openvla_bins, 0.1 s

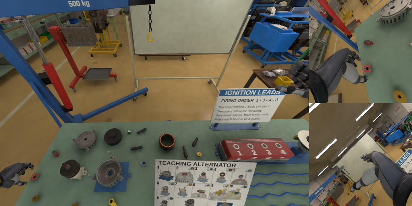R 394 -76 354, -66 -58 48, 74 -63 25, 96, tips 15 -12 123, 21 106 124, 4 106 125, -13 107 122, -28 104 102. L -679 388 659, 0 69 72, 16 71 -68, 36, tips 15 -11 125, 15 -82 125, 6 -43 74, -10 -40 66, -21 -39 59. Base. Camera 1603, 0 -70 -72

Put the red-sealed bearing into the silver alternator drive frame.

128 128 128 128 128 128 255 128 128 128 128 128 128 128 128 128 128 128 128 128 128 128 128 128 128 128 128 128 97 128 128 128 128 128 128 128 128 128 128 128 128 128 128 128 128 128 128
